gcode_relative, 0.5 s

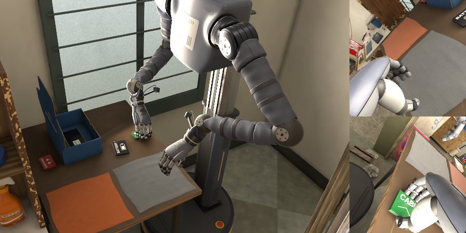R 237 -97 15, 4 0 -100, 10 99 1, 45, tips 15 13 124, 21 73 125, 4 73 125, -13 72 122, -28 71 109. L 271 209 91, 2 3 -100, -99 16 -2, 50, tips 15 -14 124, 21 -79 126, 4 -79 126, -12 -80 122, -27 -82 109. Base. Camera 822 1012 1086, -44 -66 -61, -86 51 7

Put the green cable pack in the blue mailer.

T1 G91 G1 X14.8 Y-5.6 Z45.0 A0.4 B-0.2 C-4.3 S29.4
T1 M100 (thumb) -0.7 1.4 -1.0
T1 M100 (index) 0.2 -3.8 -0.3
T1 M100 (middle) -0.1 -2.3 0.6
T1 M100 (little) 0.0 -2.5 -0.3
T2 G91 G1 X0.0 Y0.0 Z0.0 A0.0 B0.0 C0.0 S49.9
